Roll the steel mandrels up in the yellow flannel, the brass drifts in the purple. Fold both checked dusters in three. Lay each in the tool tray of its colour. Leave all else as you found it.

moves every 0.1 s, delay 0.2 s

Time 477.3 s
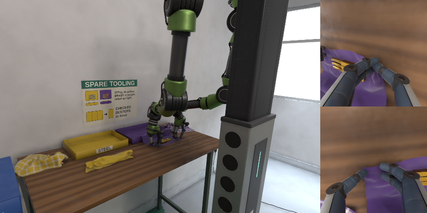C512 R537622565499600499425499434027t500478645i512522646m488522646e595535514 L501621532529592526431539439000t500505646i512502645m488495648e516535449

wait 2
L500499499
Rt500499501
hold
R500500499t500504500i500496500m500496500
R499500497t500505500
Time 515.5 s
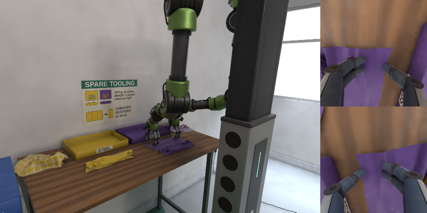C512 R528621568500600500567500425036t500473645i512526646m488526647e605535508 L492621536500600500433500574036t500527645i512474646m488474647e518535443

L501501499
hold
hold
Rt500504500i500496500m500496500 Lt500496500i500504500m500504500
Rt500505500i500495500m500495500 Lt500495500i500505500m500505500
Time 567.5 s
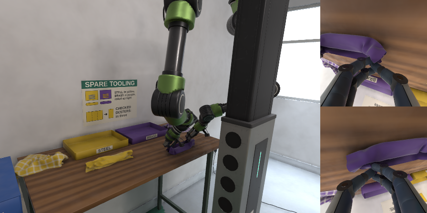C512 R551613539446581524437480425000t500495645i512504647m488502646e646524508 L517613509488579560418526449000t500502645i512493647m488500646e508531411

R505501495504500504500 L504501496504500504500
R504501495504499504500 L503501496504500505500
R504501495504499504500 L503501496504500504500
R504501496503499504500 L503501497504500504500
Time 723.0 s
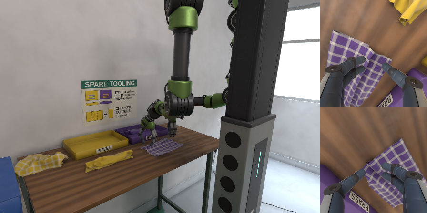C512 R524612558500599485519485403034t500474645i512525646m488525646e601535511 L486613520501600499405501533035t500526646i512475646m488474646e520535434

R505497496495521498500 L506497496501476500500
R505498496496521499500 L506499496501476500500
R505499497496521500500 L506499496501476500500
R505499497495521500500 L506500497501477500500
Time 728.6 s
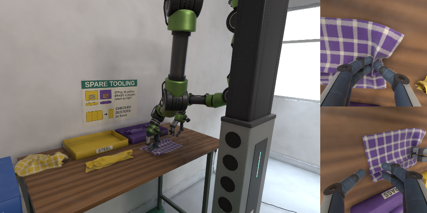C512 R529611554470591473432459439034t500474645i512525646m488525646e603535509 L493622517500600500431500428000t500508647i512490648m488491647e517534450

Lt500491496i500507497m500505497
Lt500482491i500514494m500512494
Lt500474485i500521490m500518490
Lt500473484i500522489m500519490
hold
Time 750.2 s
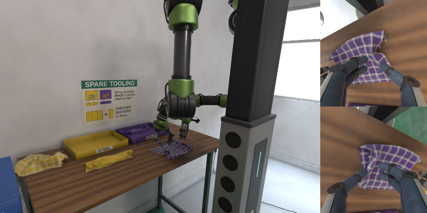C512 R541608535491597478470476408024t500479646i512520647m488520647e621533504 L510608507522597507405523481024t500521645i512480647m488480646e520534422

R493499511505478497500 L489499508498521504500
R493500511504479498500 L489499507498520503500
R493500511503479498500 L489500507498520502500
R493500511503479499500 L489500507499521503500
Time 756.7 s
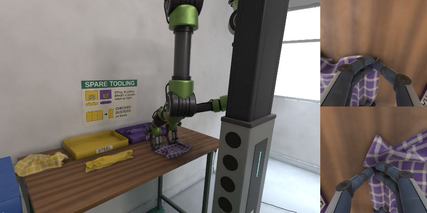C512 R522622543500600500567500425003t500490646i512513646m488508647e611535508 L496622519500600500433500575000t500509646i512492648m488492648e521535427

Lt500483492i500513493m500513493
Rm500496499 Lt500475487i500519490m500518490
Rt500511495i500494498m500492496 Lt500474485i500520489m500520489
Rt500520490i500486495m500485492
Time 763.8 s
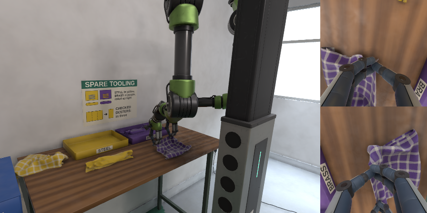C512 R521610541500600500567500425000t500495644i512501641m488506647e614534507 L496614517501600500433500575000t500505644i512495647m488496646e522534422

R502513488 L501506486
R501512486 L501506486
R502511485 L501506485
R501511485 L500505486
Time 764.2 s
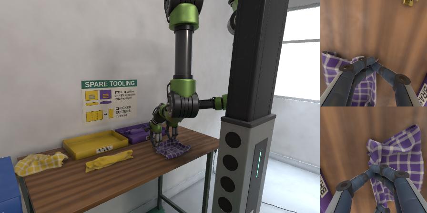C512 R522615537500600500567500425000t500495644i512501641m488506647e614534508 L496616513501600500433500575000t500505644i512495647m488496646e522534419

R502511484 L500505486
R502511485 L500504486
R502510486 L501504487
R502509488 L501503489
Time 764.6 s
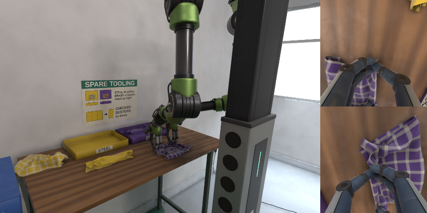C512 R522618533500600500567500425000t500495644i512501641m488506647e614534509 L496618509501600500433500575000t500505644i512495647m488496646e523533416

R501507490 L501503491
R501506493
L500501496
hold
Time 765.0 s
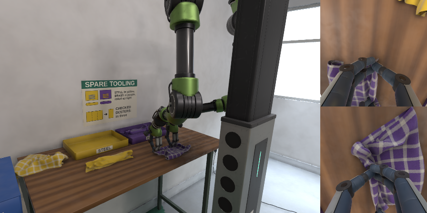C512 R522621529500600500567500425000t500495644i512501641m488506647e614535510 L497619506501600500433500575000t500505644i512495647m488496646e524532414

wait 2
Rt500520488
Rt500512493i500501500m500487493
Rt500496499i500511504m500502498
Rt500485502i500518505m500512500
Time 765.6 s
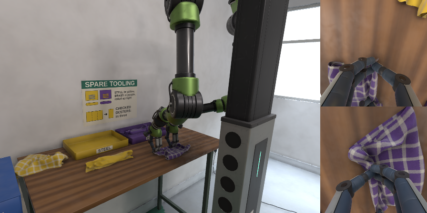C512 R522621529500600500567500425000t500495643i512502642m488507647e614535510 L496619506501600500433500575000t500505644i512495647m488496646e524532414

Rt500483503i500518505m500514500
Rt500486502i500516503m500513500
Rt500494501i500512503m500508500
Rt500499500i500510502m500505500
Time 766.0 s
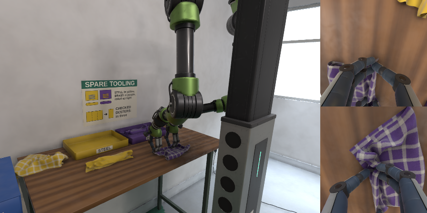C512 R522621529500600500567500425022t500480645i512517646m488520647e614535510 L496619506501600500433500575000t500505644i512495647m488496646e524532414

Rm500502500
Rm500499500
Rm500497500
Ri500503501m500496500
Rm500495499
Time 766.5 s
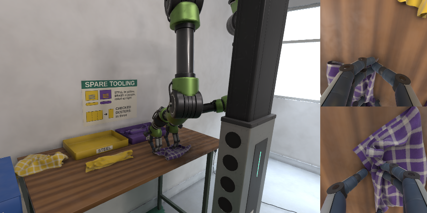C512 R522621529500600500567500425028t500479645i512523647m488525647e614535510 L496619506501600500433500575000t500505644i512495647m488496646e524532414

Ri500502501m500495499
Rm500494499
Ri500502501
Ri500502501m500495499
Rm500495499
Ri500502501
hold
Rm500496499
hold
R501498500
R501494501
R502490503
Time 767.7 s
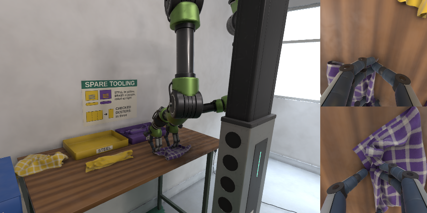C512 R522621529500600500567500425024t500479645i512520647m488520647e614535510 L496619506501600500433500575000t500505644i512495647m488496646e524532414

R503487505
R505486507
R508487508500499500500i500501500m500499500
R511490511i500499499m500501500
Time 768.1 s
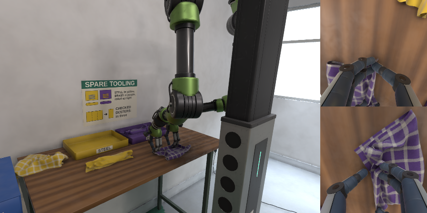C512 R522618530500600500567500425024t500479645i512522647m488517646e616534509 L496619506501600500433500575000t500505644i512495647m488496646e524532414

R514492514i500498499m500503500
R515493515500500500500m500503501
R516495515
R514497513i500499500
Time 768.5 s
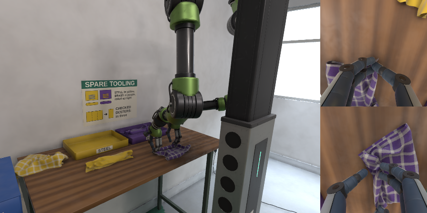C512 R526615534500600500567500426024t500479645i512521647m488518646e619534507 L496619506500600500433500575000t500505644i512495647m488496646e524532414

R511498511
R508499507
hold
hold
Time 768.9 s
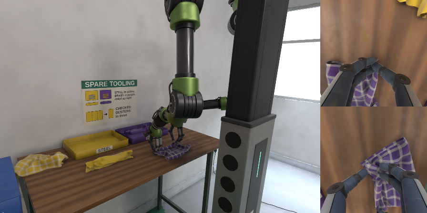C512 R530614538500600500567500426024t500479645i512520647m488520647e622533505 L496619506500600500433500575000t500505644i512495647m488496646e524532414

R501500500
hold
R501500500500501500500
hold
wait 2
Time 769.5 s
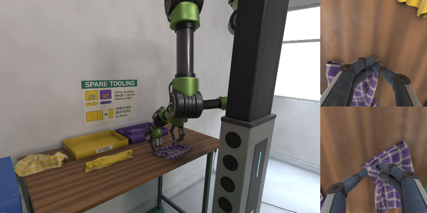C512 R531614539500600500567500426024t500479645i512520647m488520647e622533505 L496619506500600500433500575000t500505644i512495647m488496646e524532414

hold
hold
hold
R499500500
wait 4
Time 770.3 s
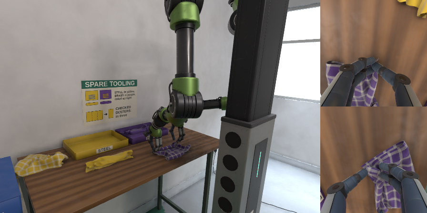C512 R531614539500600500566500425024t500479645i512520647m488520647e622533505 L496619506500600500433500575000t500505644i512495647m488496646e524532414

R504497502500502502500t500492500i500508500m500508500 L500492501501500501500
R508494504500505504500t500483500i500517500m500517500 L500483504502499502500
R514490508500509507500t500479500i500522500m500522500 L499470508504499504500
R518487510500512509500i500516500 L499461511505498505500
R521486512500513511500 L498455514506498506500
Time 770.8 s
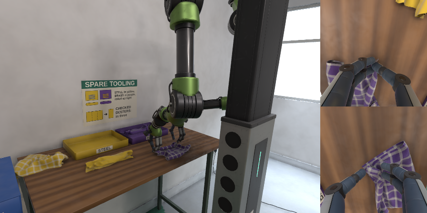C512 R532613540498600500564501423046t500468646i512531647m488530647e625532504 L496616507499600501433498574000t500505644i512495647m488496646e524532412

R521486513499514512500 L499453516507497506500
R519487514499515512500 L498453519508497507500
R517488514498515512500 L499454521508496507500
R516490514498515512500 L499456523509495507500
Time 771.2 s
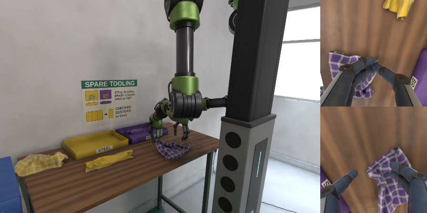C512 R538609543486599500552507415069t500456646i512542647m488543647e632529498 L496602511493599508432489572000t500505644i512495647m488496646e522531410

R515491513498514513500 L499457525510494508500
R515491513498514513500 L500458527511493508500
R514491513499513514500 L501458528512493509500
R514492512499513514500 L502458529513493509500
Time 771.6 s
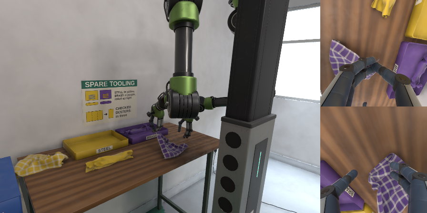C512 R543605548471596502534512407069t500456646i512543647m488543647e636526491 L495587520483597519429475566000t500505644i512495647m488496646e520532412

R513493512499513514500 L502458529514493508500
R513493511498513514500 L502458529514493508500
R512493512498513514500 L502459528513493507500
R512493511499513514500 L503459529513493507500
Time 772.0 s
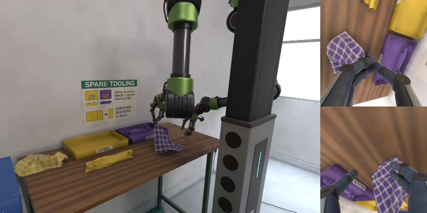C512 R546603552459591505521515403069t500456646i512543647m488543647e637524483 L495575528474592530427461556000t500504644i512495647m488496646e518533417

R510492511499513514500 L504459528513493507500
R509492510498513513500 L504459528513494506500
R508492510498512513500 L505459527513494506500
R505493510498511513500 L505462525511495505500
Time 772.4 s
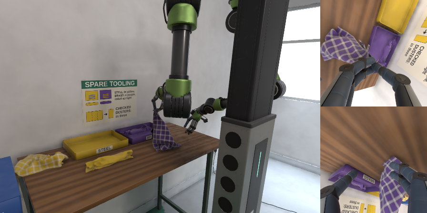C512 R550601555446584510504515401069t500456646i512543647m488543647e635522475 L496562538465585540427448544000t500504644i512495647m488496646e517534424

R503494509498510512500 L505467523510495504500
R501495507498508509500 L504475518508496503500
R500496505499505507500 L503482513506497503500
R500497503 L502489507
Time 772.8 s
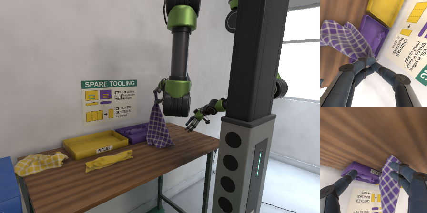C512 R551598559436575516489512401069t500456646i512543647m488543647e632521471 L498549547458576548427439532000t500504644i512495647m488496646e518535432

R500498501500501502500 L501494503
hold
hold
hold
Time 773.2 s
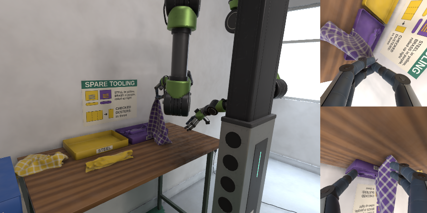C512 R551597560434573517486511402069t500456646i512543647m488543647e631521470 L498546549455574550428437529000t500504644i512495647m488496646e518535434

R500500500
hold
hold
hold
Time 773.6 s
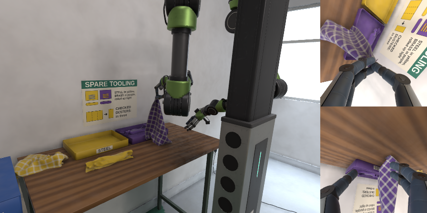C512 R551597560434573517486511402069t500456646i512543647m488543647e631521470 L498546549455574550428437529000t500504644i512495647m488496646e518535434

hold
hold
hold
hold
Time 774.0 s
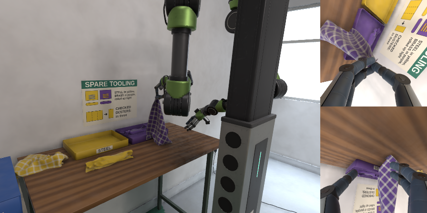C512 R551598560434573517486511402069t500456646i512543647m488543647e631521470 L498546549455574550428437529000t500504644i512495647m488496646e518535434

hold
hold
hold
hold
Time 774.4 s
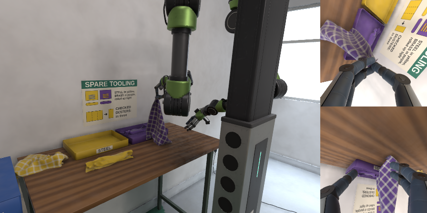C512 R551598560434573517486511402069t500456646i512543647m488543647e631521470 L498546549455574550428437529000t500504644i512495647m488496646e518535434

hold
hold
hold
hold
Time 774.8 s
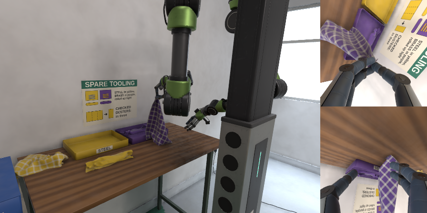C512 R551598560434573517486511402069t500456646i512543647m488543647e631521470 L498546549455574550428437529000t500504644i512495647m488496646e518535434

hold
hold
hold
hold
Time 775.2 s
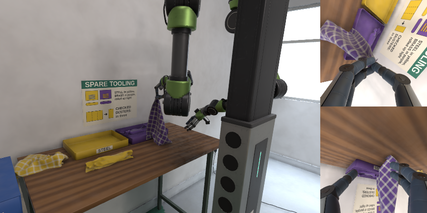C512 R551598560434573517486511402069t500456646i512543647m488543647e631521470 L498546549455574550428437529000t500504644i512495647m488496646e518535434

hold
hold
hold
hold
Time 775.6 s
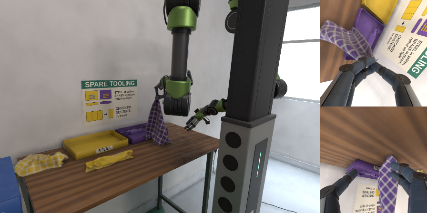C512 R551598560434573517486511402069t500456646i512543647m488543647e631521470 L498546549455574550428437529000t500504644i512495647m488496646e518535434

hold
hold
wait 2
R499499499498502502500 L500491499503501502500
R498498499496503504500 L501481499506503504500
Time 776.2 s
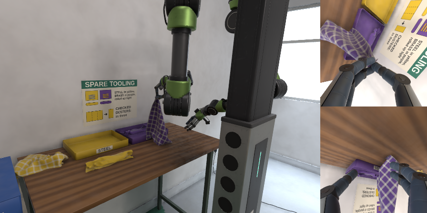C512 R551598560434573517486511402069t500456646i512543647m488543647e631521470 L498546549455574550428437529000t500504644i512495647m488496646e518535434

R496497499493506507500 L502467499511505508500
R494496500491507510500 L502458499514508511500
R493495500489508512500 L502456499515509512500
R492495500488509512500 L502461500514510512500
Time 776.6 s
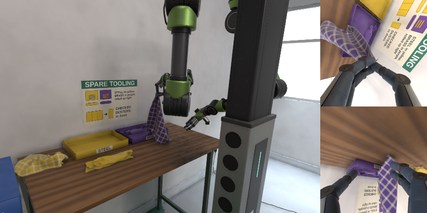C512 R550597560430570516481504402069t500456646i512543647m488543647e631521470 L499538549453566559434430526000t500504644i512495647m488496646e518535431

R492495500488509513500 L502471500512511511500
R492495499488508513500 L501479500511513510500
R492495500487508513500 L501485499510514508500
R492495500487508513500 L501488499509515507500
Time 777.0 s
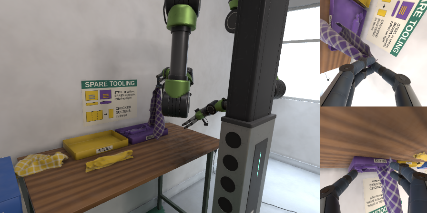C512 R547595560422561515472488405069t500456646i512543647m488543647e629522470 L499527550454551572446419523000t500504643i512495647m488496646e516534424

R492495500487508513500 L501490499509516506500
R492495499488507513500 L501490499508516505500
R492495499488507513500 L501491499507517503500
R492495499487507513500 L501492499506517502500
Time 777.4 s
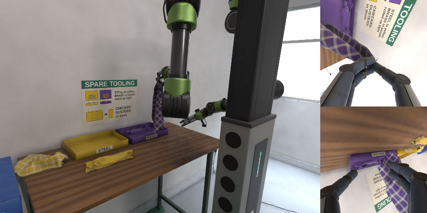C512 R544593560414550514467469411069t500456646i512543647m488543647e627522470 L500522550466540585456413523000t500503643i512495647m488496646e516533416

R493496500487507513500 L501493499505518500500
R493496500487506514500 L501493499504518500500
R492496500488506514500 L501494499503517499500
R492495500488506514500 L500495499501517499500
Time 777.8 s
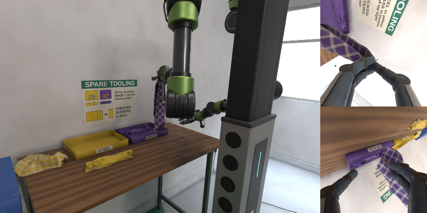C512 R542592560410540515466454418069t500456646i512543647m488543647e625523470 L500520550480535592461412525000t500503643i512495647m488496646e520531410

R492495500488506514500 L500495499500517498500
R492495499487505514500 L500494499499517499500
R492496499487505514500 L501494499499516499500
R492495499487505514500 L501495499498516500500
